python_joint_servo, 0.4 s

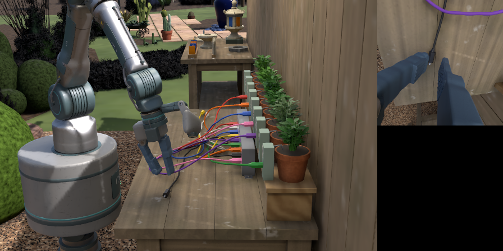R joints 50 17 120 14 32 45, 367 -357 75, 22 -7 -97, 94 -27 23, 22. Torso joints 106. Base. Camera 425 -1588 610, 0 95 -31, 100 -1 -3
arm.servo_j([0.879, 0.301, 2.100, 0.238, 0.555, 0.784])
arm.gripper.move(0.022)
torso.move(0.106)
base.move(0.000, 0.000, 0.000)

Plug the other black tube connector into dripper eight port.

arm.servo_j([0.877, 0.299, 2.116, 0.230, 0.538, 0.825])
